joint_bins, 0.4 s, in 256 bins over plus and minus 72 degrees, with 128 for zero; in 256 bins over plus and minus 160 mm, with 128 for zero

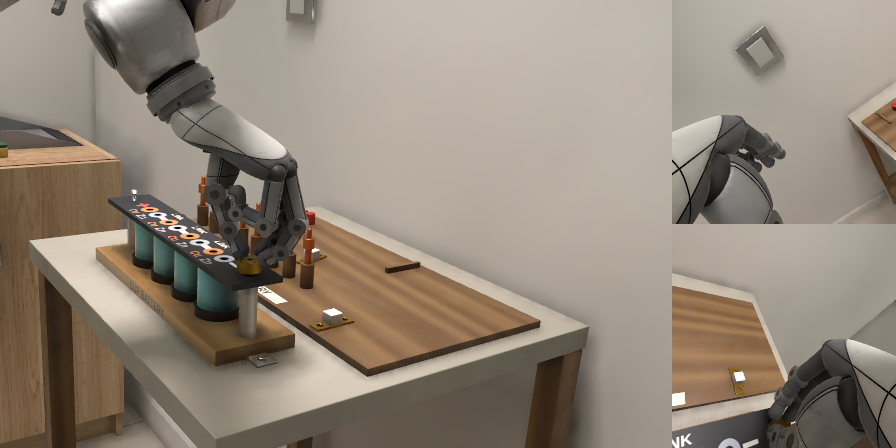R joints 115 74 -102 131 -101 90 -57, 473 -255 105, 1 0 -100, 70 -72 0, 7, tips 17 41 132, 25 60 133, 7 69 134, -11 44 66. L joints 78 90 -36 125 91 -92 57, 540 344 304, 0 0 -100, -100 0 0, 104, tips 9 10 133, 25 -112 135, 6 -113 135, -11 -113 131. Torso joints 587. Base. Camera 111 -868 343, 58 76 -28, 81 -59 7

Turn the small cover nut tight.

127 150 127 134 119 92 65 57 128 125 128 128 127 128 128 127 128 128 128 129 127 129 128 128 128 129 127 255 128 128 128 128 128 128 128 128 128 128 128 128 128 128 128 128
